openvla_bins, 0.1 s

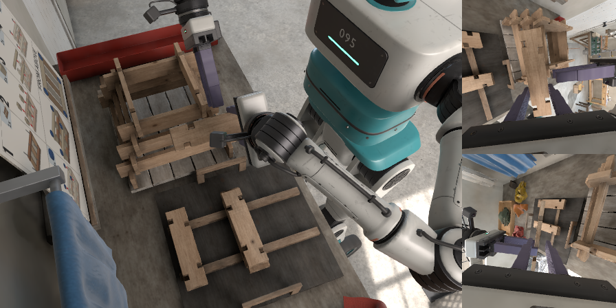R -35 -114 798, 23 94 24, -25 -18 95, 34. L 11 -69 806, -25 -17 95, -24 -94 -23, 49. Base. Camera 1709, 1 -54 -84

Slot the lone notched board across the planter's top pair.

128 128 128 128 128 128 68 128 128 128 128 128 128 79 128 128 128
